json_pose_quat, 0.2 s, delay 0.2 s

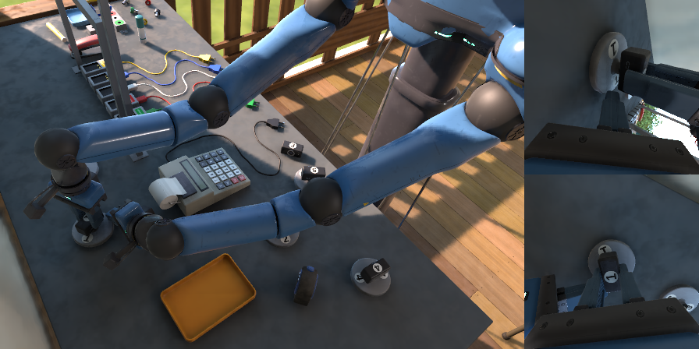R 727 -241 921, 1 0 -100, 46 -89 1, 28. L 679 -234 896, 16 -85 -51, 8 -50 86, 0. Base. Camera 782 315 1678, -46 -43 -78, -76 64 9
{"right": {"position": [0.727, -0.241, 0.921], "rotation": [0.001, 0.972, 0.237, 0.007], "gripper": 0.028}, "left": {"position": [0.679, -0.234, 0.896], "rotation": [0.493, 0.865, 0.077, 0.051], "gripper": 0.000}, "base": [0.000, 0.000, 0.000]}

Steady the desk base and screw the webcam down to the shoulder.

{"right": {"position": [0.728, -0.241, 0.920], "rotation": [-0.001, 0.996, 0.090, 0.006], "gripper": 0.000}, "left": {"position": [0.678, -0.234, 0.883], "rotation": [0.483, 0.870, 0.082, 0.045], "gripper": 0.001}}
